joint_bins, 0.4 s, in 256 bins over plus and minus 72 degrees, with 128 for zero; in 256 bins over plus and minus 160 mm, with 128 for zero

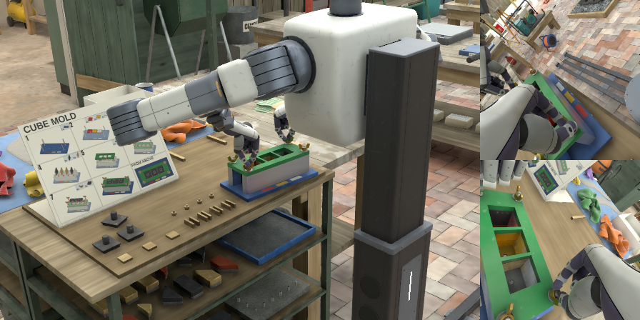R joints 36 65 -64 124 43 -48 28, 433 -196 118, -1 1 -100, 81 58 -1, 0, tips 2 40 120, 18 51 122, 7 44 66, -10 42 59, -21 41 54. L joints 64 37 -91 110 89 -51 -43, 382 19 122, 2 0 -100, 31 95 0, 0, tips 30 -44 121, 16 -56 124, 6 -44 72, -10 -41 63, -21 -39 58. Torso joints 815. Base. Camera -837 1092 861, 69 -59 -41, -67 -75 -4

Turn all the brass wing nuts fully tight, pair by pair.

123 125 132 132 114 118 148 8 128 126 128 128 130 128 128 128 130 128 128 130 128 127 130 128 128 128 129 128 128 128 6 128 128 128 128 128 127 128 128 128 128 128 128 128 128 128 128 128 128 128
